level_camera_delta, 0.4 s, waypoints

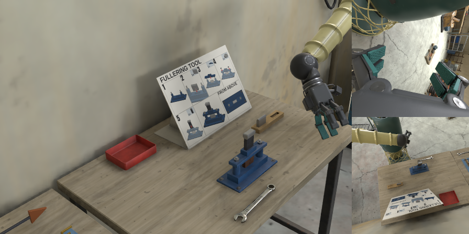R 446 751 1158, 30 64 -71, -5 -73 -68, 112. Base. Camera 988, -3 50 86, 100 5 0

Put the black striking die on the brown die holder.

R510540530523438540500 B501500500
